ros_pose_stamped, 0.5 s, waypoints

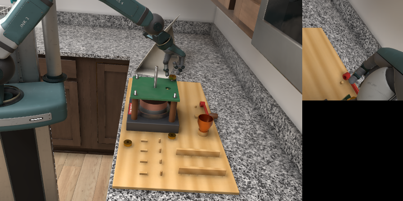R -7 639 1093, 0 0 -100, -8 100 0, 22, tips 14 20 125, 15 71 126, 7 44 74. Base. Camera 980 180 1556, -82 31 -49, 31 95 8
pose: {position: {x: -0.0074, y: 0.6386, z: 1.0934}, orientation: {x: -0.042, y: 0.999, z: -0.001, w: 0.002}}
gripper: {position: 0.0224}
thumb: {thumb_x: 0.0142, thumb_y: 0.0202, thumb_z: 0.1246}
index: {index_x: 0.0152, index_y: 0.0713, index_z: 0.1255}
middle: {middle_x: 0.0066, middle_y: 0.0437, middle_z: 0.0739}
base: {forward: 0.0000, left: 0.0000, turn_left: 0.000}

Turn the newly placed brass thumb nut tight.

pose: {position: {x: 0.0363, y: 0.6123, z: 1.0926}, orientation: {x: -0.007, y: 1.000, z: 0.000, w: -0.002}}
gripper: {position: 0.0193}
thumb: {thumb_x: 0.0153, thumb_y: 0.0223, thumb_z: 0.1244}
index: {index_x: 0.0153, index_y: 0.0706, index_z: 0.1251}
middle: {middle_x: 0.0065, middle_y: 0.0436, middle_z: 0.0735}
base: {forward: -0.0005, left: 0.0000, turn_left: 0.001}
